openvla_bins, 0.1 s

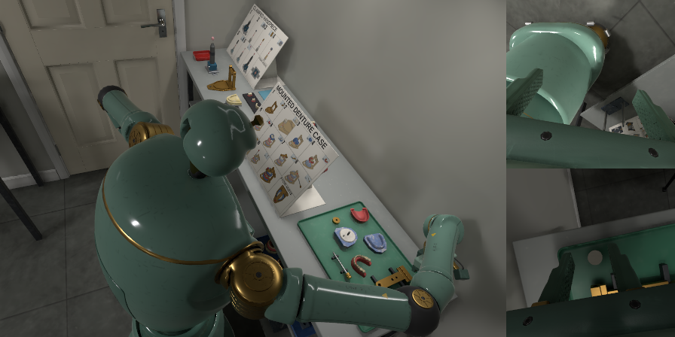R 503 347 898, 4 90 43, -91 21 -36, 42. L -372 188 1274, -2 85 53, 61 -41 68, 110. Base. Camera 1744, 11 -68 -72

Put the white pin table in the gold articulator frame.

128 128 129 128 128 128 97 128 128 128 128 128 128 255 128 128 128
